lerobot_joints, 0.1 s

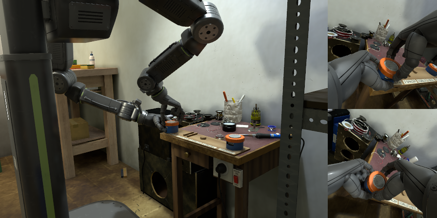R joints 70 10 -130 105 24 -81 135, 383 -24 610, 0 0 -100, 98 -19 0, 52, tips 13 7 104, 20 73 105, 5 72 105, -8 36 47, -18 35 42. L joints -5 19 -40 83 -57 7 140, 384 -14 577, 9 -89 -44, -100 -9 0, 32, tips 14 -8 105, 12 -67 105, 5 -38 53, -9 -36 47, -18 -35 43. Torso joints 621. Base. Camera -233 -819 858, 58 79 -19, 80 -60 -4
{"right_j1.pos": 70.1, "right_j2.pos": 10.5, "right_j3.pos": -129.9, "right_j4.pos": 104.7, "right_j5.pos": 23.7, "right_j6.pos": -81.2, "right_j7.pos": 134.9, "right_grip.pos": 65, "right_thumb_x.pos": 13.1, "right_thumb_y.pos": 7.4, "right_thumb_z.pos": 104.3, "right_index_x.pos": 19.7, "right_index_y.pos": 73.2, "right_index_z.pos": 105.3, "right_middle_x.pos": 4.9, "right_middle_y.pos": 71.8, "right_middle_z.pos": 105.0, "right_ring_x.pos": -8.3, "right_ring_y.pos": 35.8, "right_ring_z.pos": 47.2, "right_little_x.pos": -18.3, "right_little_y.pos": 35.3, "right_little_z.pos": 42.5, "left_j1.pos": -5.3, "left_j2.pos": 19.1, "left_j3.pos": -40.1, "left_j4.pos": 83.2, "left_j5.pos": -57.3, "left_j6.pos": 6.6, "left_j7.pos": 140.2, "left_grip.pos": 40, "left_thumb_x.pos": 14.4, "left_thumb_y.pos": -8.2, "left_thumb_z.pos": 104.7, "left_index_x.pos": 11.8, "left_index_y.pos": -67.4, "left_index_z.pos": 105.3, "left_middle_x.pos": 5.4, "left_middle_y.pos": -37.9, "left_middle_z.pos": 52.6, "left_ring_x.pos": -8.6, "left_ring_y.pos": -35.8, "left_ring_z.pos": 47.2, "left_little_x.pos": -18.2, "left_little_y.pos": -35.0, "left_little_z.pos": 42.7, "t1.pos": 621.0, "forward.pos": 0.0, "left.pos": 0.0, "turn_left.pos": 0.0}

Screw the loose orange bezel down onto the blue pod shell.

{"right_j1.pos": 70.1, "right_j2.pos": 10.5, "right_j3.pos": -130.0, "right_j4.pos": 104.9, "right_j5.pos": 23.6, "right_j6.pos": -81.2, "right_j7.pos": 134.9, "right_grip.pos": 47, "right_thumb_x.pos": 15.9, "right_thumb_y.pos": 30.9, "right_thumb_z.pos": 101.6, "right_index_x.pos": 18.9, "right_index_y.pos": 61.8, "right_index_z.pos": 104.7, "right_middle_x.pos": 5.1, "right_middle_y.pos": 61.0, "right_middle_z.pos": 103.2, "right_ring_x.pos": -8.5, "right_ring_y.pos": 35.2, "right_ring_z.pos": 47.1, "right_little_x.pos": -17.9, "right_little_y.pos": 34.9, "right_little_z.pos": 42.7, "left_j1.pos": -5.2, "left_j2.pos": 19.0, "left_j3.pos": -40.4, "left_j4.pos": 83.1, "left_j5.pos": -57.3, "left_j6.pos": 6.5, "left_j7.pos": 140.3, "left_grip.pos": 21, "left_thumb_x.pos": 16.2, "left_thumb_y.pos": -31.1, "left_thumb_z.pos": 100.8, "left_index_x.pos": 14.7, "left_index_y.pos": -45.0, "left_index_z.pos": 101.0, "left_middle_x.pos": 5.4, "left_middle_y.pos": -38.0, "left_middle_z.pos": 52.5, "left_ring_x.pos": -8.9, "left_ring_y.pos": -35.2, "left_ring_z.pos": 47.1, "left_little_x.pos": -17.9, "left_little_y.pos": -35.0, "left_little_z.pos": 42.6, "t1.pos": 621.0, "forward.pos": 0.1, "left.pos": 0.0, "turn_left.pos": 0.0}
